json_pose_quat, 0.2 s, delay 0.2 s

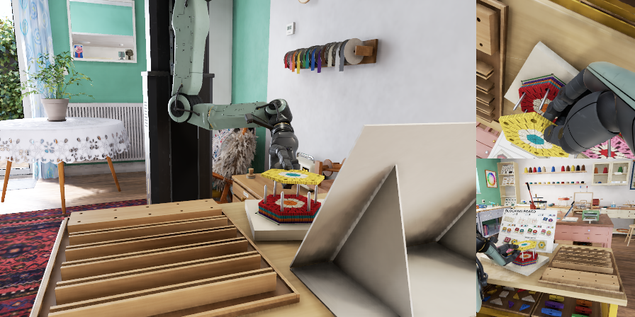R 523 43 109, 91 -42 1, 0 0 -100, 1, tips 19 45 148, 31 65 150, 8 66 150, -14 52 67. Camera 1164 -453 304, -85 48 -20, 49 87 2
{"arm": {"position": [0.523, 0.043, 0.109], "rotation": [0.380, -0.379, 0.594, -0.599], "gripper": 0.001, "thumb": [0.019, 0.045, 0.148], "index": [0.031, 0.065, 0.150], "middle": [0.008, 0.066, 0.150], "ring": [-0.014, 0.052, 0.067]}}

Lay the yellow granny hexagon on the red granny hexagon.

{"arm": {"position": [0.522, 0.042, 0.106], "rotation": [0.382, -0.382, 0.596, -0.594], "gripper": 0.000, "thumb": [0.020, 0.058, 0.144], "index": [0.030, 0.057, 0.147], "middle": [0.008, 0.060, 0.148]}}
